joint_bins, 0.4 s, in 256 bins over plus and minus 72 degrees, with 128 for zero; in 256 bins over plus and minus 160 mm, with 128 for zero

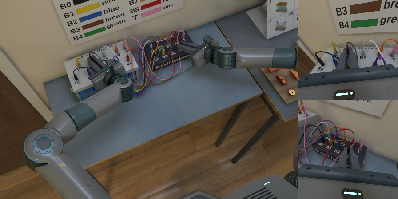R joints 97 49 -105 108 -144 41 69, 787 -203 73, 81 30 -51, 34 -94 0, 9. L joints 105 28 -114 101 -152 77 106, 837 187 131, 91 23 -35, 24 -97 0, 9. Torso joints 575. Base. Camera 120 213 1101, 42 -16 -89, -40 -92 -3

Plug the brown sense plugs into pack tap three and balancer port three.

128 128 128 129 127 129 128 48 128 128 128 128 127 129 128 38 128 128 128 128
